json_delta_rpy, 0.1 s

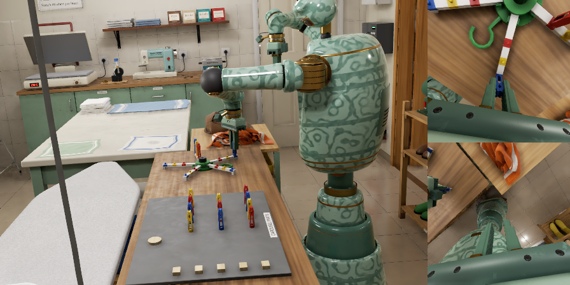R 297 -159 328, 0 0 -100, 0 -100 0, 21. L 405 86 58, 1 1 -100, 84 -54 0, 12. Base. Camera -371 1798 598, 44 -86 -27, -90 -43 -7

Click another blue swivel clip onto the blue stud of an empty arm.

{"left": {"position": {"x": 0.1, "y": 0.0, "z": 4.0}, "grip": 0.00}}
